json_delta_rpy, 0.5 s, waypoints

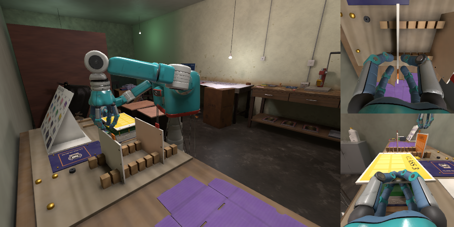R 457 128 97, -34 94 -6, 68 20 -70, 3, tips 0 -7 123, 8 0 123, 0 9 123, -9 0 123. L 485 558 199, 1 0 -100, -41 -91 0, 24, tips 0 19 123, 19 0 123, 0 -19 123, -19 0 123. Base. Camera 452 1148 410, -32 -90 -30, -94 34 -1

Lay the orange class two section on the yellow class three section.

{"right": {"position": {"x": 0.2, "y": 0.6, "z": -7.1}, "rotation": {"roll": 0.3, "pitch": 0.0, "yaw": -1.5}, "grip": 0.00, "thumb": {"thumb_x": 0.0, "thumb_y": 24.1, "thumb_z": -18.0}, "index": {"index_x": -31.8, "index_y": 0.0, "index_z": -29.2}, "middle": {"middle_x": -1.0, "middle_y": -35.0, "middle_z": -30.0}, "ring": {"ring_x": 33.7, "ring_y": 0.0, "ring_z": -29.0}}, "left": {"position": {"x": -1.1, "y": -0.9, "z": -31.8}, "thumb": {"thumb_x": 0.0, "thumb_y": -0.2, "thumb_z": -0.1}, "index": {"index_x": -0.1, "index_y": 0.0, "index_z": 0.0}, "middle": {"middle_x": 0.0, "middle_y": -0.3, "middle_z": 0.2}, "ring": {"ring_x": -0.1, "ring_y": 0.0, "ring_z": 0.0}}}
